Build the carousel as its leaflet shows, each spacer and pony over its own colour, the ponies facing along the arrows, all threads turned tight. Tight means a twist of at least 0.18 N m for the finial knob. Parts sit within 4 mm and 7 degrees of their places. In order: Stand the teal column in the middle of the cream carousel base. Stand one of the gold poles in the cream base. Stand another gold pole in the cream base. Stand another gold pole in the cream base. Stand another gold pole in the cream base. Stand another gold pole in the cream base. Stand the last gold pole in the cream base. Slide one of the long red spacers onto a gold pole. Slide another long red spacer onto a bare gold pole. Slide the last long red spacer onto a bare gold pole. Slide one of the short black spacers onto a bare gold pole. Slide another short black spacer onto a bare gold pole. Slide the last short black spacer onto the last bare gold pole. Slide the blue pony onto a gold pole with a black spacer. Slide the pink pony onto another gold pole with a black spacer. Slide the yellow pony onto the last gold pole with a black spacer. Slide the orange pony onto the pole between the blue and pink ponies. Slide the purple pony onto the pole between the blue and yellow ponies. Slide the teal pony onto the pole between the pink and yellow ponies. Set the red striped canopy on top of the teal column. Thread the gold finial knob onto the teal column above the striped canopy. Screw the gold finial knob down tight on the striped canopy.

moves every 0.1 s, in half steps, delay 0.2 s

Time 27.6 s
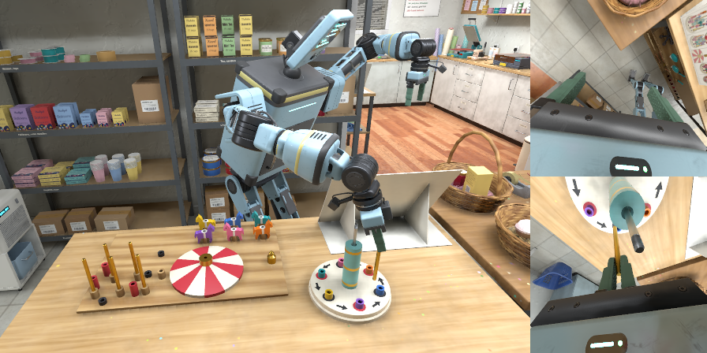C526 R576640422534594494517500599009e495576468 L654593608499600500432499427110e618541676

hold
hold
hold
hold
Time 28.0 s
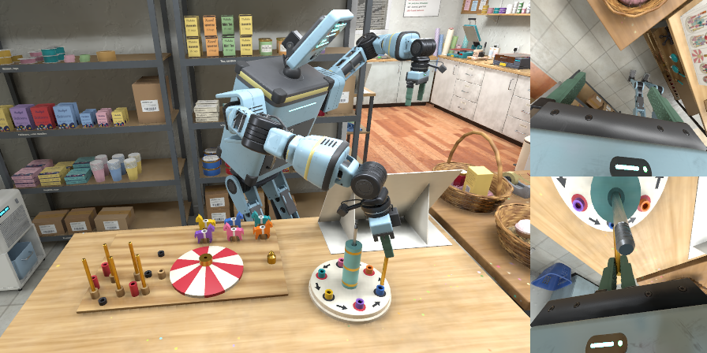C526 R578643423534594494518500598009e496577468 L654593607499600500432499427110e618541676

R499502498
hold
R499504498
R498504497
R499508498
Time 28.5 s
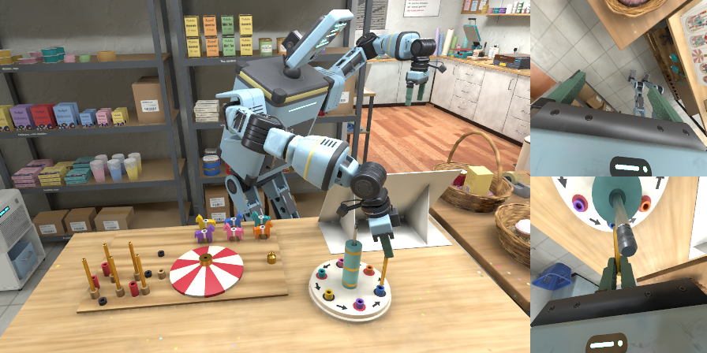C526 R578644423534594494518500598009e496578468 L654593607499600500432499427110e618541676

R499510498
R500512500
R500510500
R500510500
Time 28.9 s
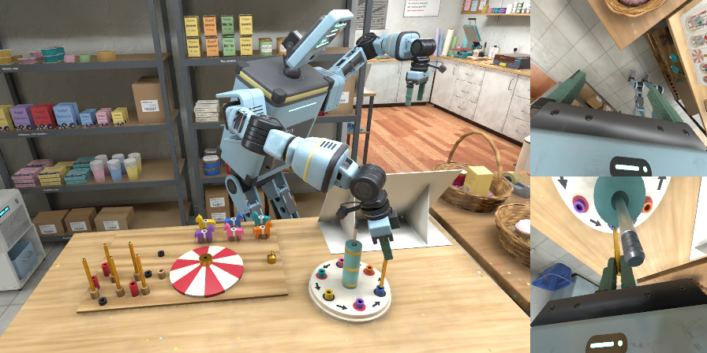C526 R577646422534594494518500598009e496579468 L654593608499600500432499427110e618541676

hold
R500504500
hold
hold
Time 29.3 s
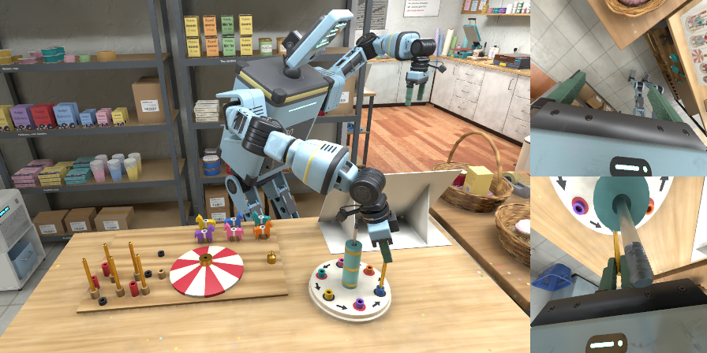C526 R577647422533594494518500598009e497579468 L654593607499600500432499427110e618541676

R501508502499500498500
R501516502499500498515
R500514500
hold
hold
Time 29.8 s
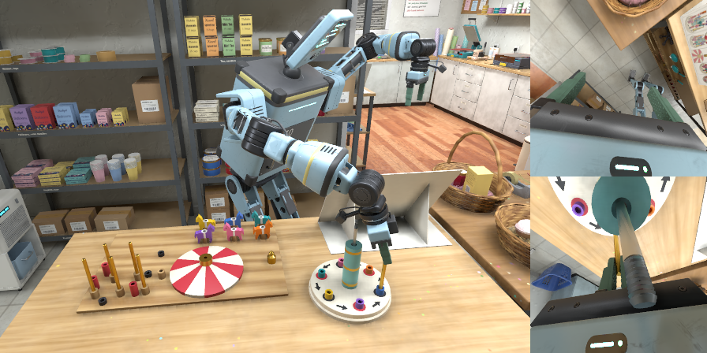C526 R577650422534594493518500598017e496580468 L654593607499600500432499427110e618541676

hold
R500500500
hold
hold
